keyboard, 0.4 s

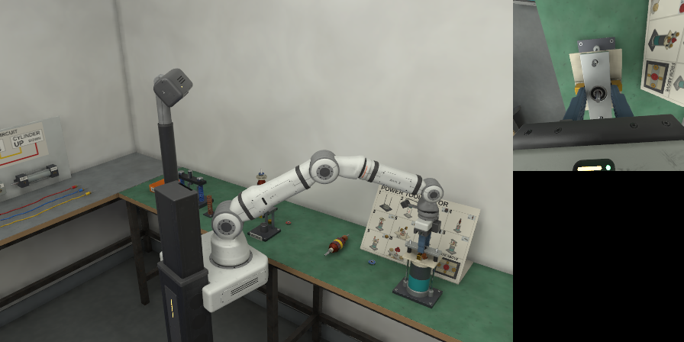R 577 895 1411, 0 100 0, 64 0 77, 37. Base. Camera 1899, -1 38 92, 100 3 0

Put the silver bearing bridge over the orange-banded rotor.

> z17
